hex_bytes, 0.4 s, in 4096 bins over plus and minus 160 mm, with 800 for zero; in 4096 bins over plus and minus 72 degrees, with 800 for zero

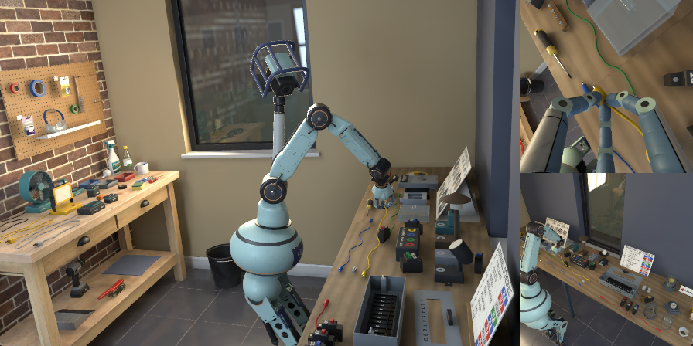R 502 796 2174, 16 86 48, 7 48 -88, 8, tips 0 -17 147, 9 3 143, -9 3 143. Base. Camera 908, -3 26 97, 100 10 0

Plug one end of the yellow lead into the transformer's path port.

8D08825955FA7C963FFFF800800800800800800800800800800800800
